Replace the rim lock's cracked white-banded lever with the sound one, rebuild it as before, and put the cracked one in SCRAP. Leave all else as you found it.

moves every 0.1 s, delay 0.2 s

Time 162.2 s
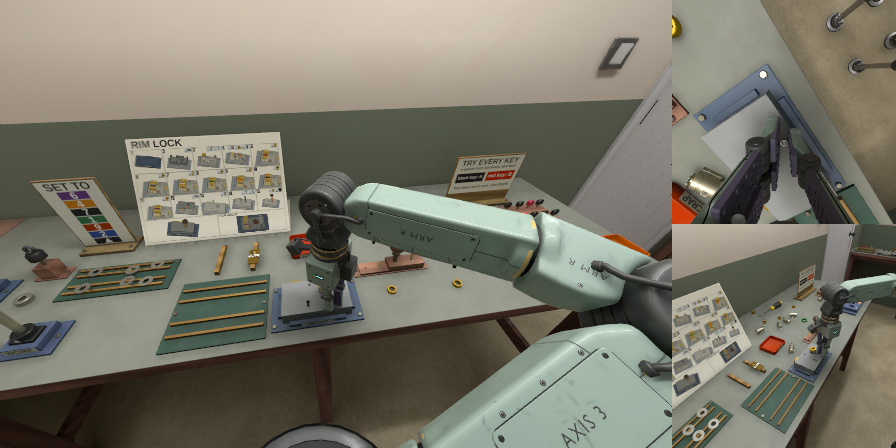C538 R496608323500600500438500421008e574548277

R497500498500562500500e500502503
R497500499500561500500e498499503
R497500500500562500500e498498503
R497500500500561500500e499502504
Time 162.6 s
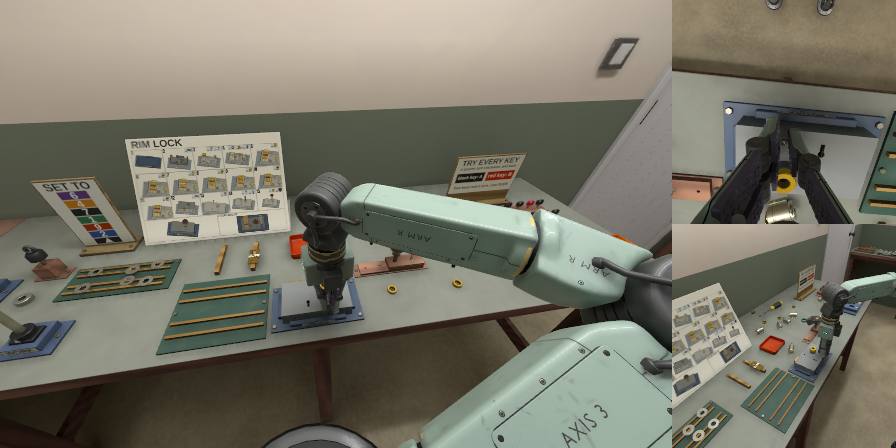C538 R495608322500600500400500498008e573548277

R497500501500561500500e500509508
R497500502500563500500e499502505
R498500503500561501500e499501503
R498500503500553501506e498496500
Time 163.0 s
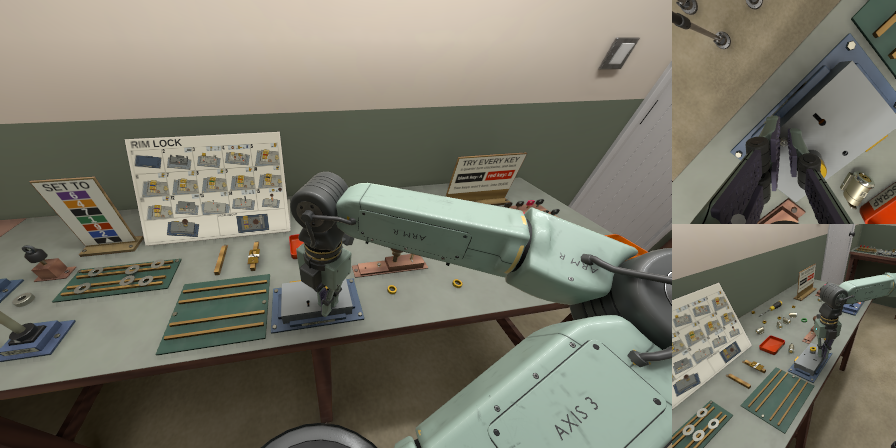C538 R494608323501600500436500577008e573548279

R499500501500512500500
R501500498500468500500
R502500497500443500500e507531509
R502500498500439500500
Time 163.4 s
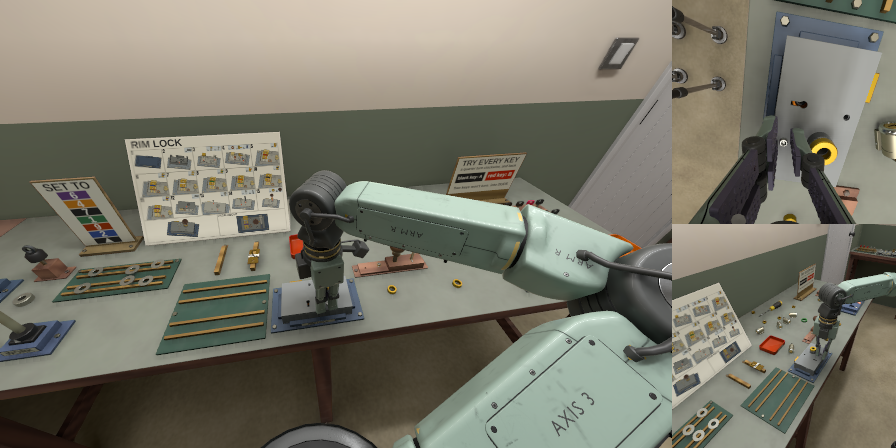C538 R494608323500600500453500588014e573551281

R502500499500439500500
R503500499500438500500e503513502
R504500499500439500500e502502497
R504500499500439499500e502500497
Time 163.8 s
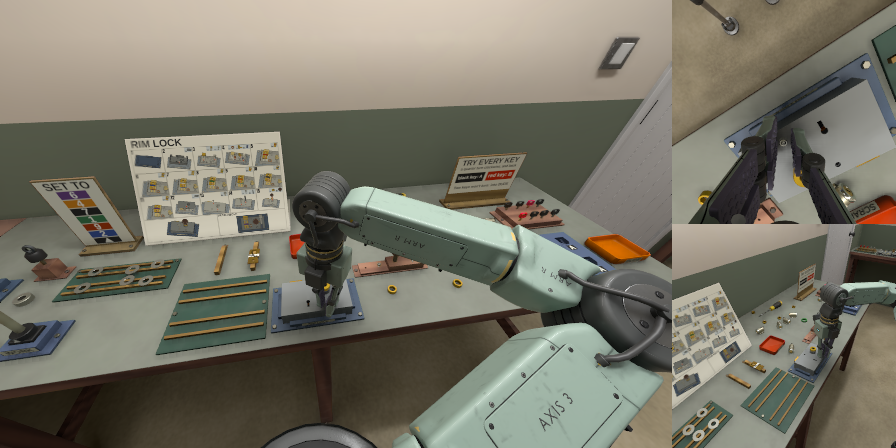C538 R494608323500600500404500529014e575560284

R503500500500439500500e501502498
R503500502500439500500e502503498
R504500502500439500500e501499497
R503500503500438500500e501497497
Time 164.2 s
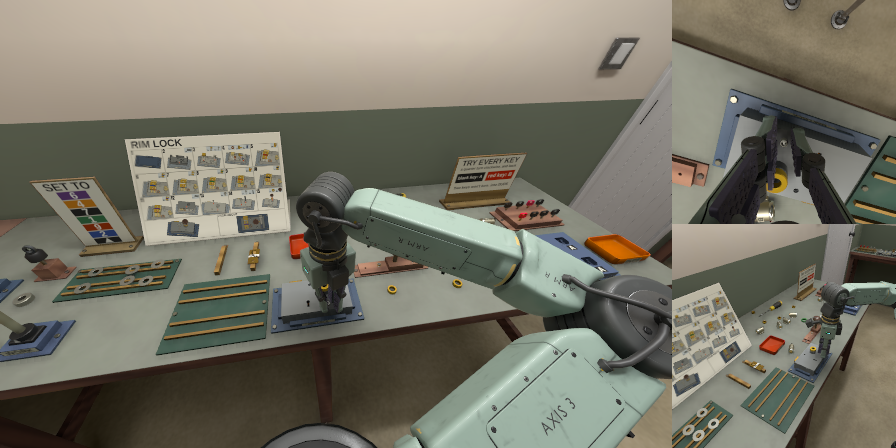C538 R496608323500600500417500445014e575562283

R501500503500439500500e500497499
R499500504500440500500e499501503
R499500504500439500500e498499503
R499500503500446500493e499497501
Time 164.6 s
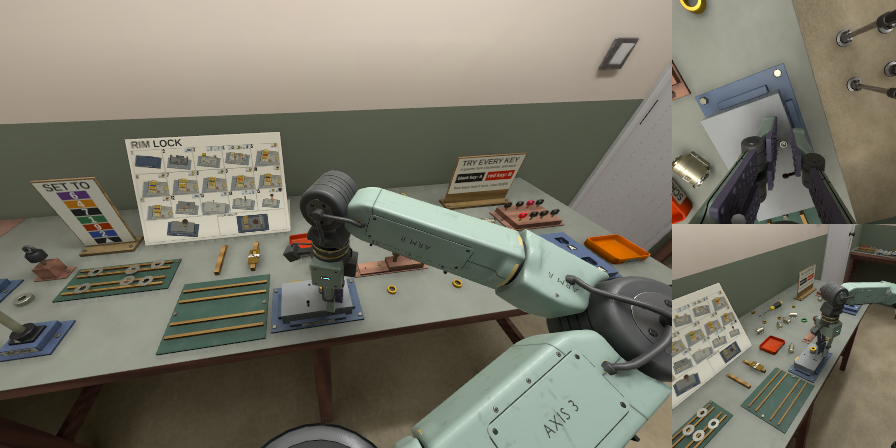C538 R497608324500600500501500400014e575561282

R500500500500487500500
R500500498500533500500
R500500497500556500500e498471486
R500500497500561500500
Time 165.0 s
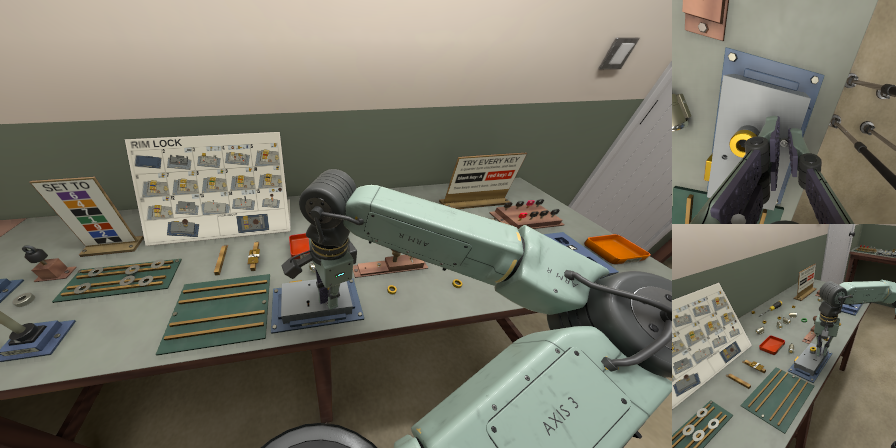C538 R496608324500600500523500403008e575558281

R499500497500561500497e496477489
R498500497500562500500e497486494
R498500498500561500500e499496499
R497500498500561500500e499499502
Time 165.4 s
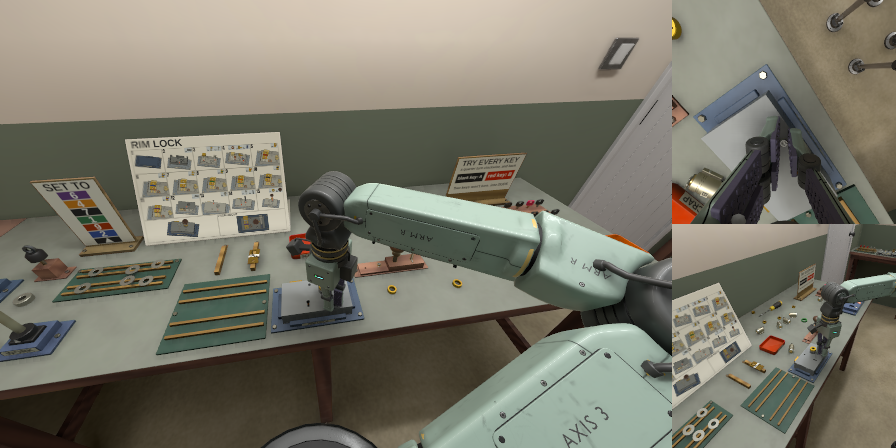C538 R496608323500600500439500421008e574547276

R497500499500562500500e499501503
R497500499500562500500e499504505
R496500500500563500500e499503505
R497500501500562500500e498500504
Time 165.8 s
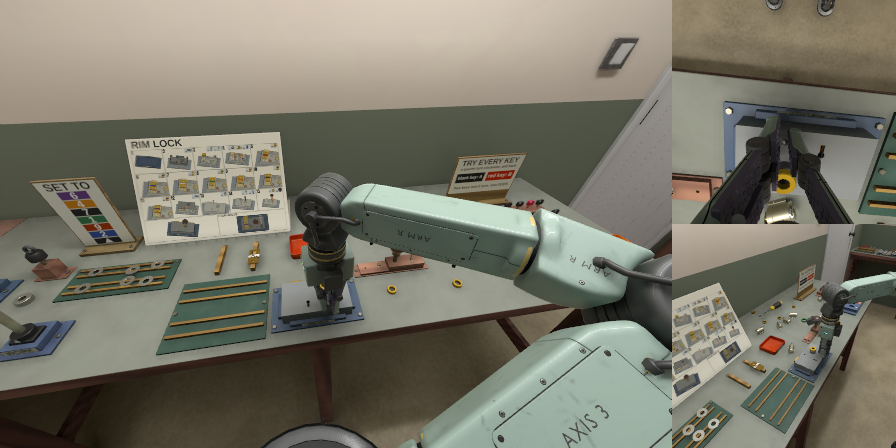C538 R495608322500600500400500498008e573548277

R497500502500561500500e499503505
R497500502500562500500e500506506
R498500503500561500500e499499503
R499500503500557500500
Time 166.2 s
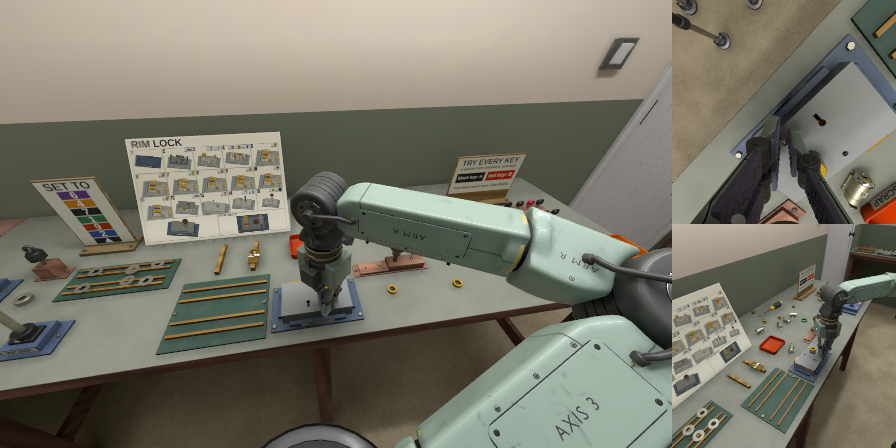C538 R494608323500600500428500569008e573548279

R499500502500537500500
R500500501500514500500
hold
hold
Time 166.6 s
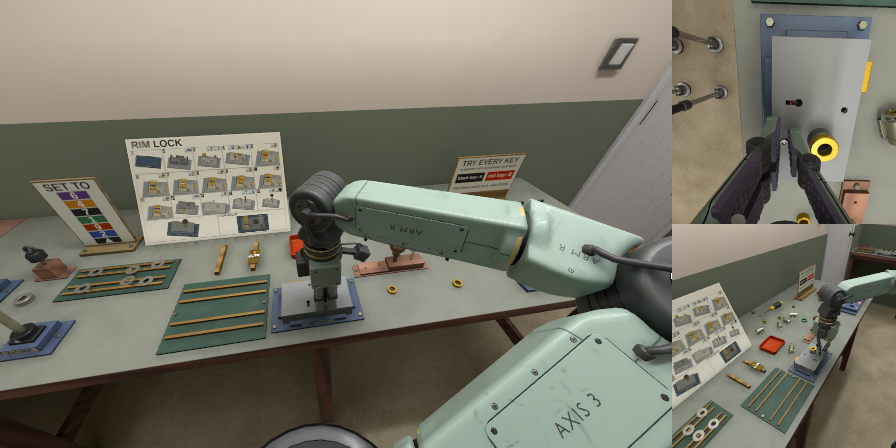C538 R493608324500600500484500599008e571545279

R501500499500475500506
R501500497500450500500e508529509
R501500497500440500500
R502500498500438500500
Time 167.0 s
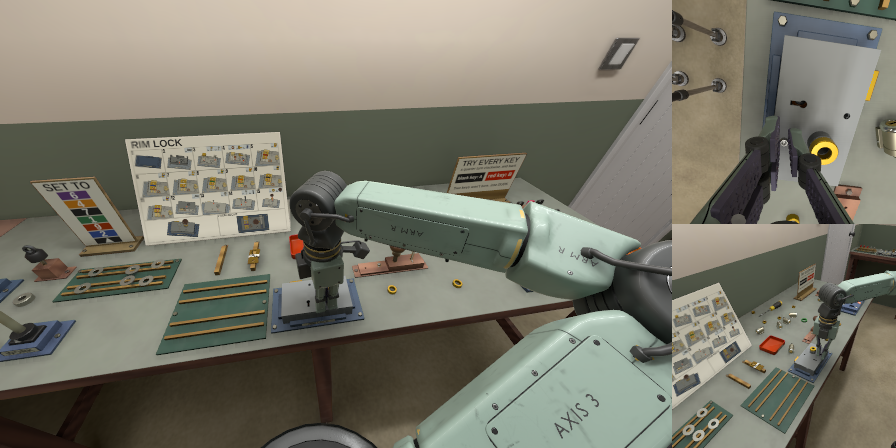C538 R494608324500600500463500593011e572546279

R503500499500439500500
R503501498500439500500e503516503
R503500499500439500500e501510502
R504500500500438499500e501500498
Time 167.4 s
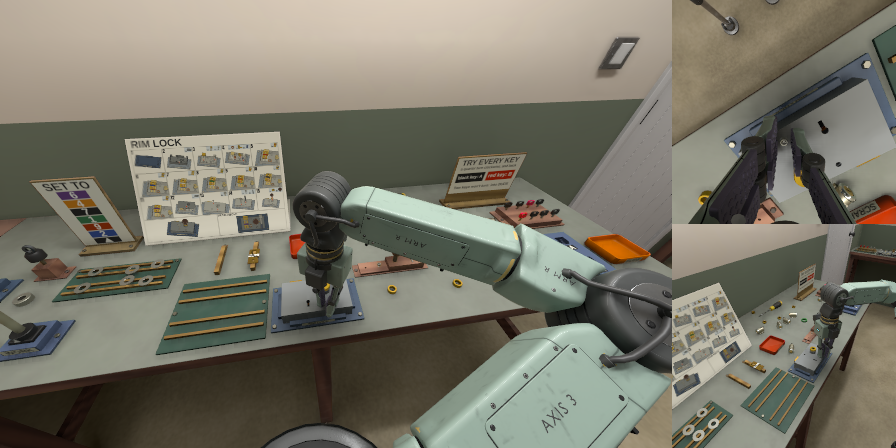C538 R494608322500600500402500519014e575561283

R504500501500439500500e501502498
R504500501500439500500e501500497
R503500502500439500500e501505500
R503500503500439500500e501502499
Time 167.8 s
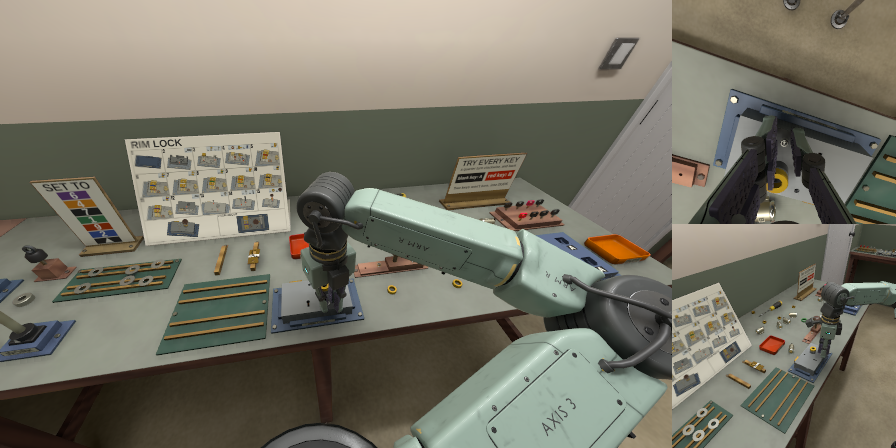C538 R496608323500600500417500444014e575562282

R501500503500439500500e500495498
R500500504500438500500e499497501
R498500504500438500500e498495502
R498501503500443500500e498501504
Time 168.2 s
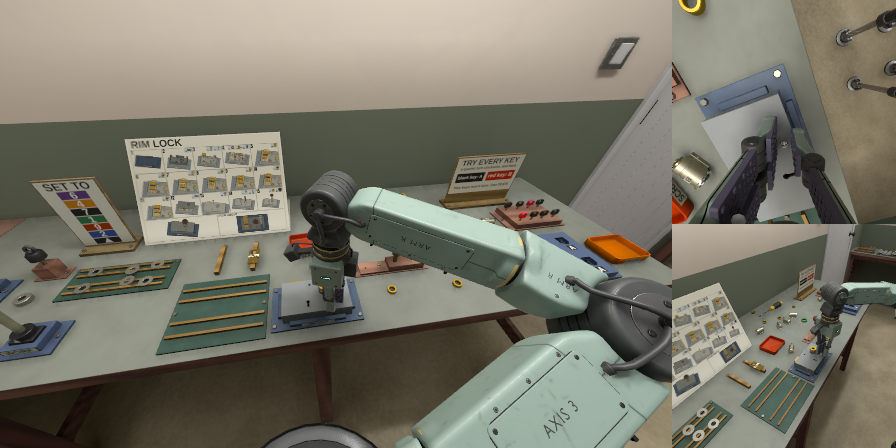C538 R497608324500600500502500400014e575562282

R499500502500463500500
R500500501500486500500
hold
hold
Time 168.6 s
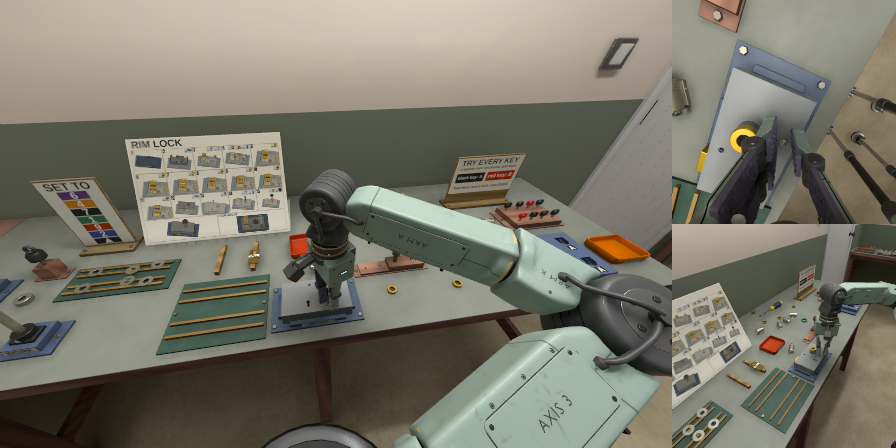C538 R496608325500600500553500415014e575562283

R500500498500524500486
R500500497500549500500
R501500496500560500500
R500500497500561500500
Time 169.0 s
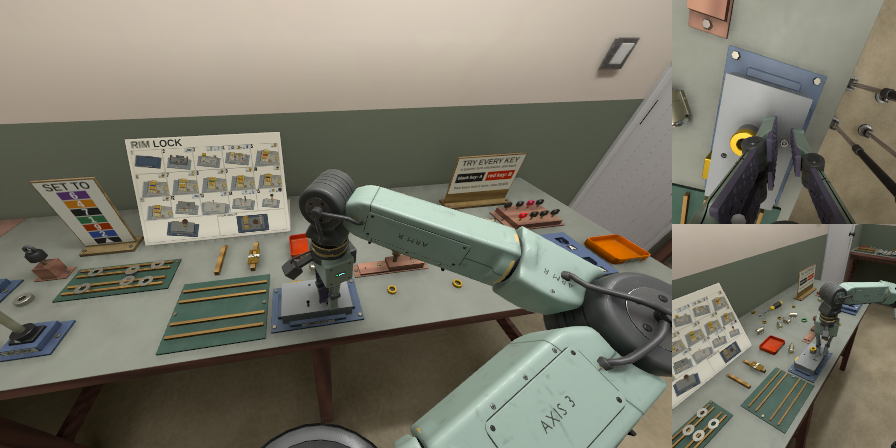C538 R496608325500600500533500406011e575561283

R499500497500562500500
R499500497500562500500e497485493
R498500497500563500500e499495498
R498500498500558500500e499498500
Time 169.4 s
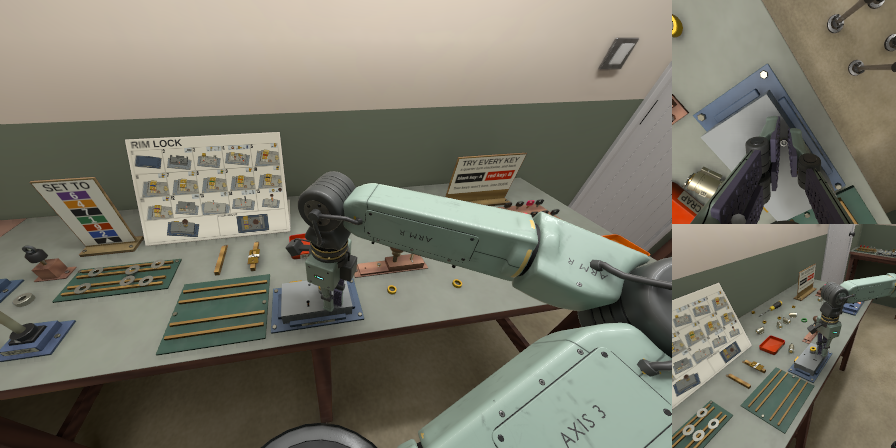C538 R496608323500600500438500421008e574548277

R498500499500544500500e498496500
R499500499500529500500e500504503
R499500499500522500500e501507504
R500500500500492500500e500497498
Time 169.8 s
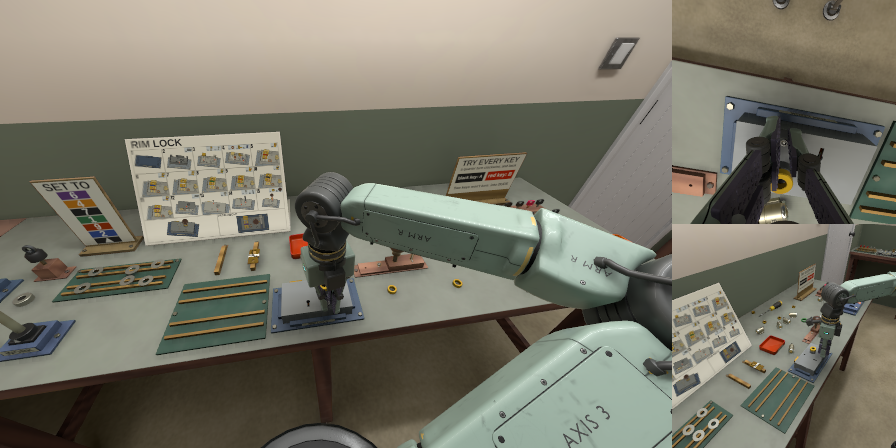C538 R495608323500600500404500471007e573547277

hold
hold
hold
hold
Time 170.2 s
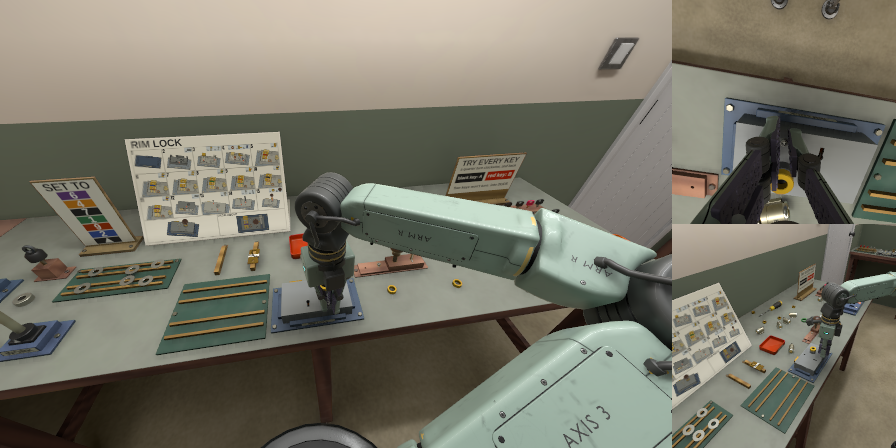C538 R495608323500600500405500469008e573547277

R499500500500523500500e501506504
R498500500500543500500e500505505
R498500500500535500500
R499500500500514500510
R500500500500502500506
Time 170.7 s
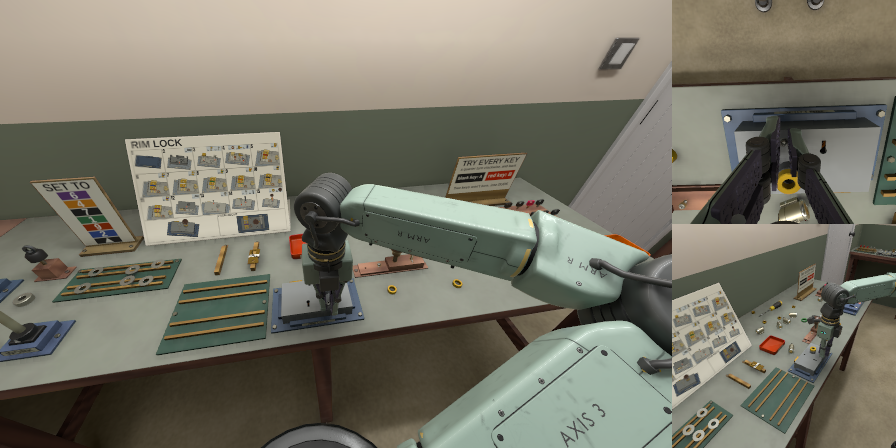C538 R495608322500600500400500498008e573549278

hold
hold
hold
hold
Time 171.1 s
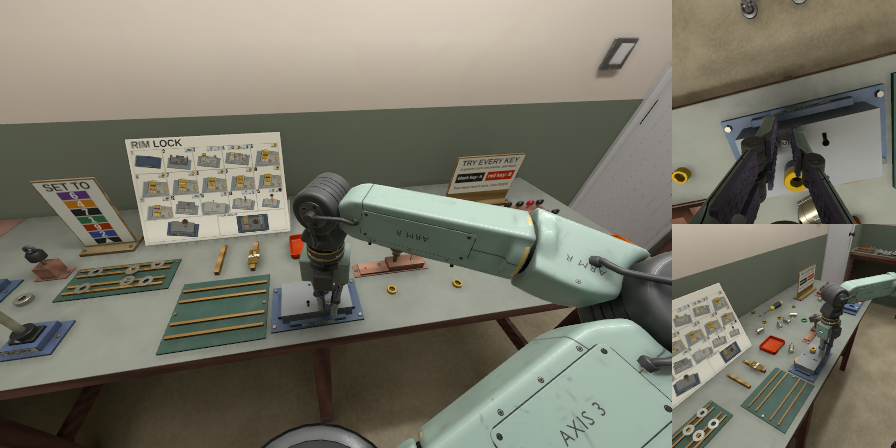C538 R495608322500600500400500510014e573548277

R500488500
R502477503500496500500e499498499
R513479515500478500500
R525490528499458500500
R532497536499446500500
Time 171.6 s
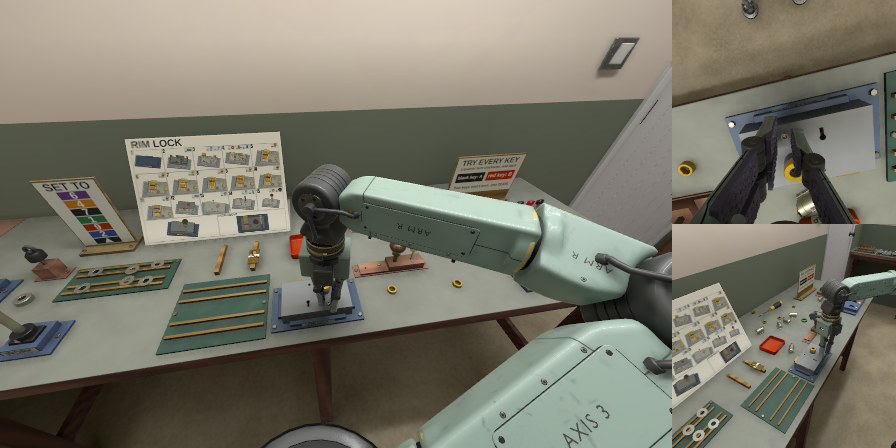C538 R496602324500600501400500504014e573548278

R534500538500442500500
R534500537501443500500
R534501537501444499500
R534501537501443499500
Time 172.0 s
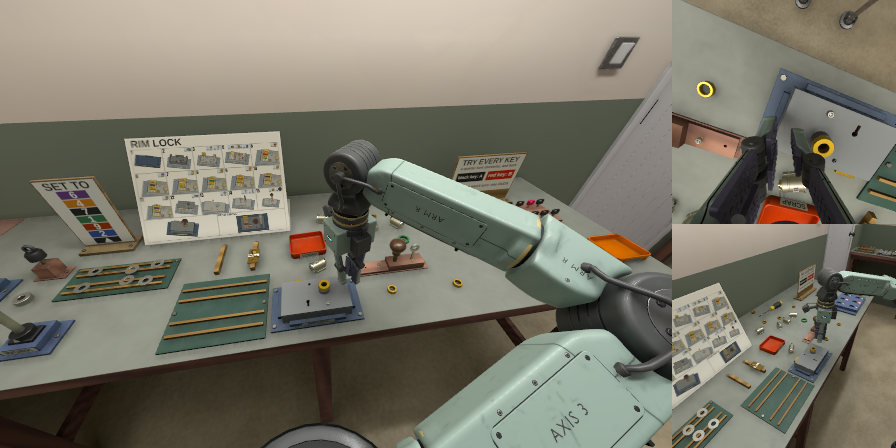C538 R507600336499600500419499441014e576560281

R533502536500444499500
R527510529500455499500e499502503
R518520519501470499500e501492496
R509523510501484499500e502487492
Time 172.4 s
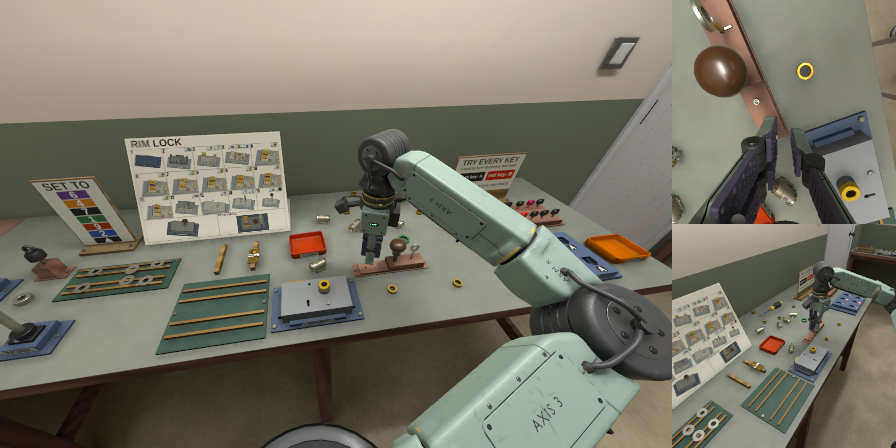C538 R521600351499600499486499401014e575569285

R503521504e502488492
R500514501e501492495
hold
hold
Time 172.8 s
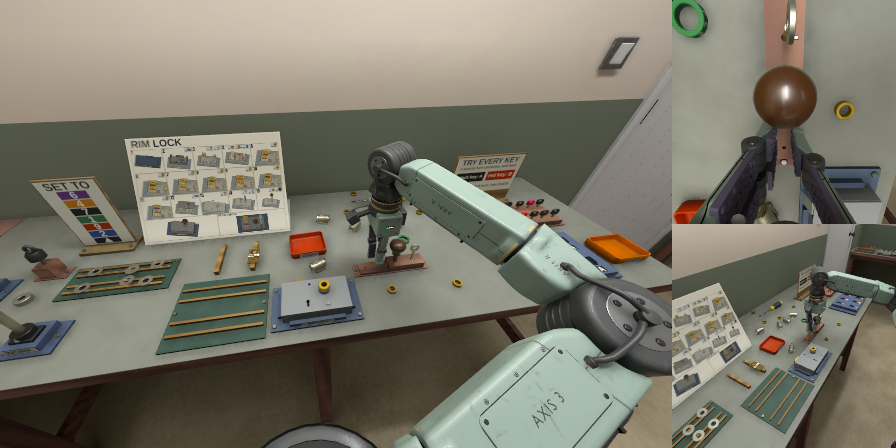C538 R526610356500600499515499401014e576564283

hold
R500503500
R500506500
R500508500
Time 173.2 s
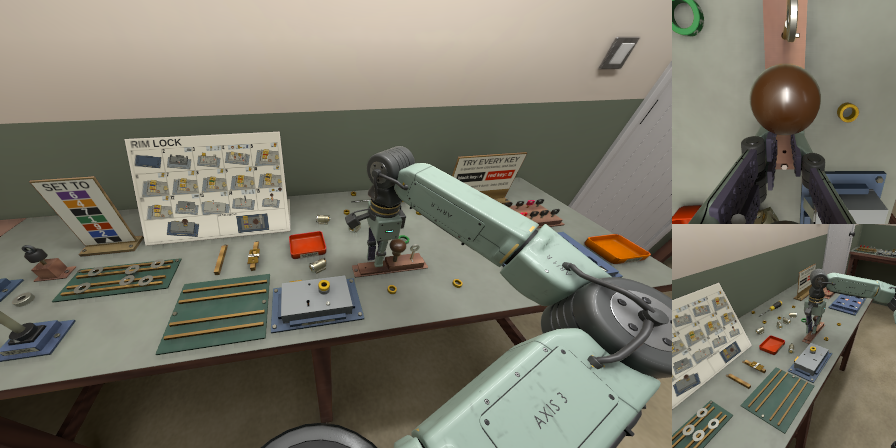C538 R526610356500600500515500401014e576564283

R500507500
R500504500
hold
hold
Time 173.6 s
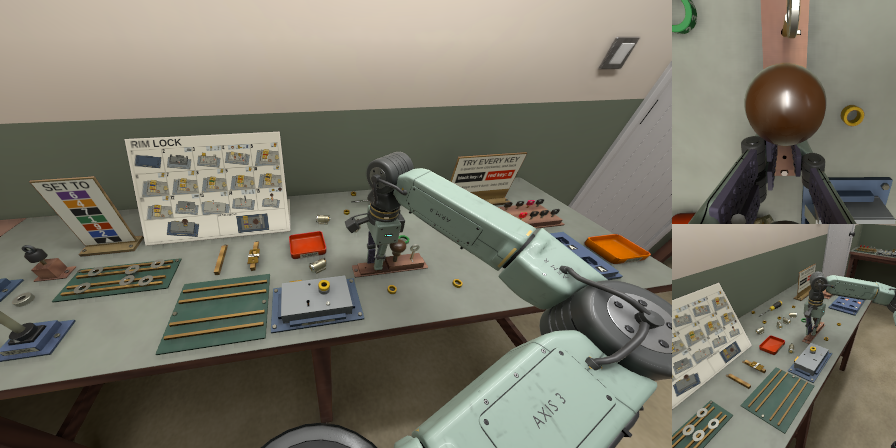C538 R526613356500600500514500401014e576566283

R500500500500500500493
hold
hold
hold
hold
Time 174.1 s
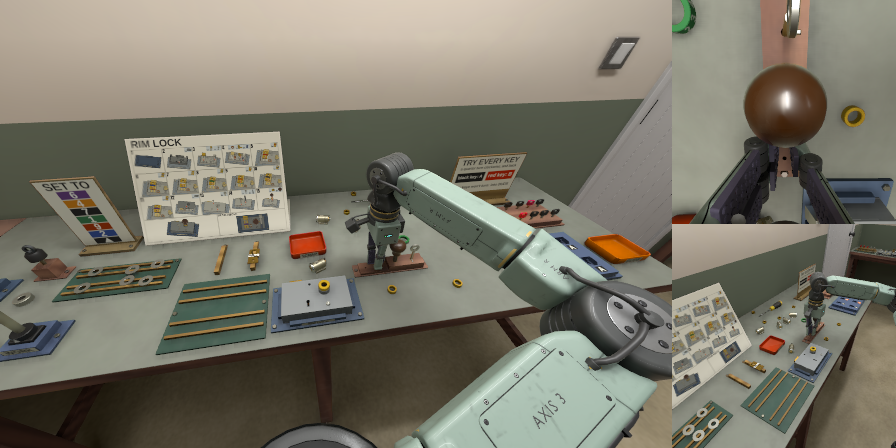C538 R526613356500600500514500401009e576566283

hold
R500500500500500500497
hold
hold
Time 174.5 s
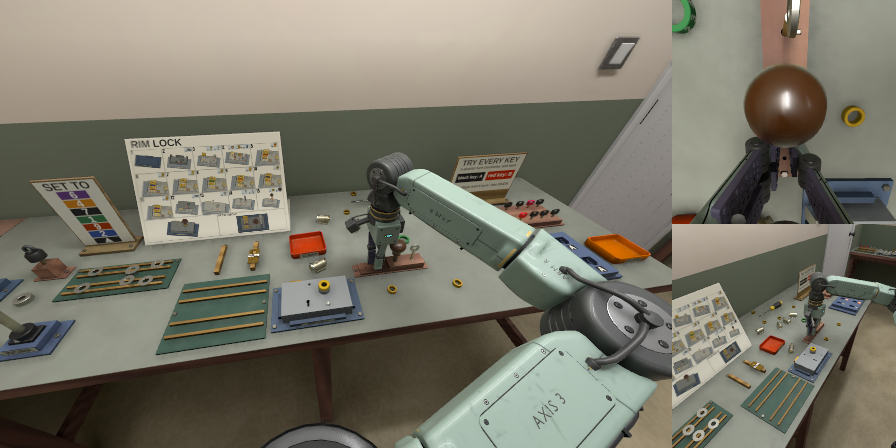C538 R526613356500600500514500401008e576566283

hold
hold
R500489500
R499478500
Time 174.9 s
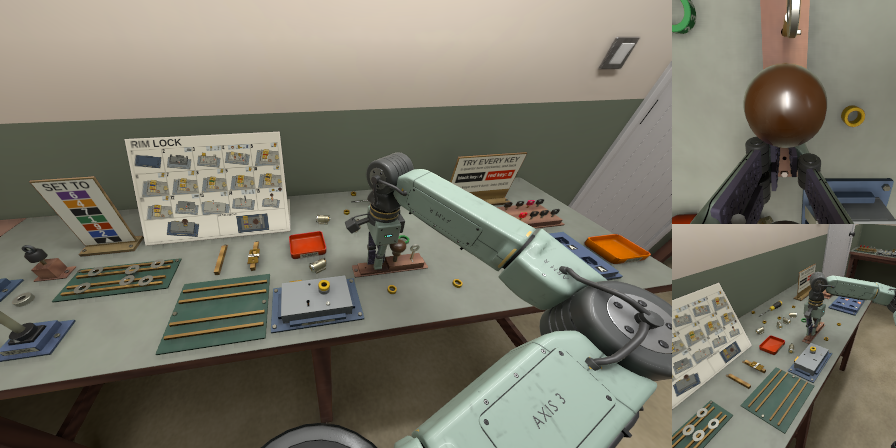C538 R526613356500600500514500401008e576566283

R497470498500499500500e495472497
R491470495500497500500e494468496
R477477489500492500500e493477501
R462489482500488500500
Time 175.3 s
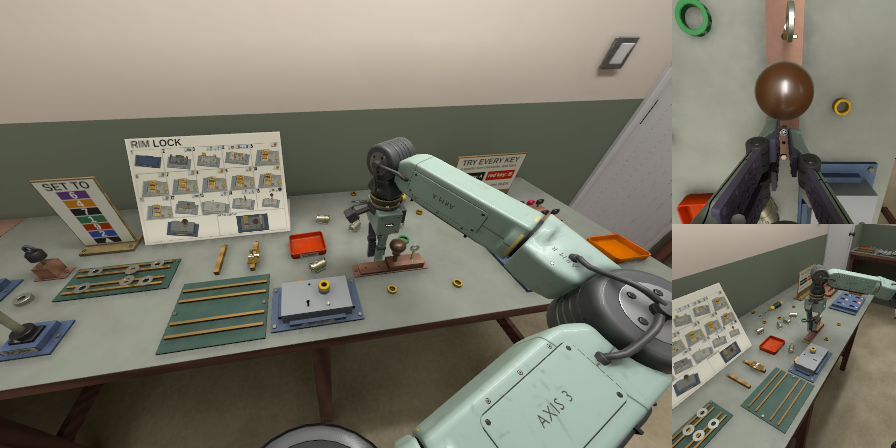C538 R525604356500600500515500401008e575560282

R454497478500486500500
R450498477500484500500
R450499477500484501500
R451500477500485501500
